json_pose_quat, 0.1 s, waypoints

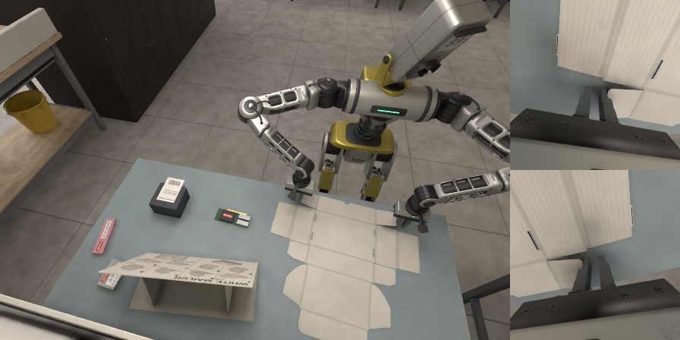R 313 -261 22, 0 -1 -100, -9 -100 1, 15. L 349 153 21, -1 0 -100, -9 -100 0, 15. Base. Camera 939 -297 1008, -59 -14 -79, -21 98 -1
{"right": {"position": [0.313, -0.261, 0.022], "rotation": [0.005, 0.999, -0.047, 0.001], "gripper": 0.015}, "left": {"position": [0.349, 0.153, 0.021], "rotation": [0.002, -0.999, 0.044, 0.003], "gripper": 0.015}, "base": [0.000, 0.000, 0.000]}

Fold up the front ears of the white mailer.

{"right": {"position": [0.314, -0.238, 0.056], "rotation": [-0.001, 0.999, -0.042, -0.002], "gripper": 0.016}, "left": {"position": [0.347, 0.130, 0.056], "rotation": [-0.001, -0.999, 0.050, 0.001], "gripper": 0.016}}
